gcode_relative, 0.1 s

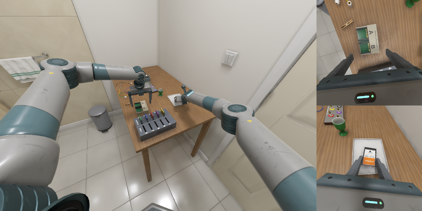R 939 48 23, 66 28 -69, 39 -92 0, 53. L 717 318 106, 15 10 -98, 54 -84 0, 128. Camera 140 25 613, 74 20 -64, 26 -96 0

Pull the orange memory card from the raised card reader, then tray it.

T1 G91 G1 X0.2 Y0.3 Z0.1 A-0.1 B0.1 C0.0 S69.8
